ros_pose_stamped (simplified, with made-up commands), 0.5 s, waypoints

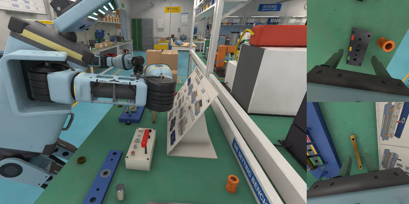R 487 -95 45, 1 1 -100, 89 -46 0, 38. L 512 259 41, 0 0 -100, -85 53 0, 84. Base. Camera 178 -802 449, 35 84 -42, 92 -39 0
right_pose: {position: {x: 0.4870, y: -0.0945, z: 0.0455}, orientation: {x: -0.853, y: -0.522, z: -0.004, w: 0.001}}
right_gripper: {position: 0.0384}
left_pose: {position: {x: 0.5124, y: 0.2588, z: 0.0410}, orientation: {x: -0.486, y: 0.874, z: 0.000, w: 0.001}}
left_gripper: {position: 0.0842}
base: {forward: 0.0000, left: 0.0000, turn_left: 0.000}

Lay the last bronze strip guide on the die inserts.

right_pose: {position: {x: 0.4847, y: -0.0949, z: 0.0229}, orientation: {x: -0.853, y: -0.522, z: -0.004, w: 0.001}}
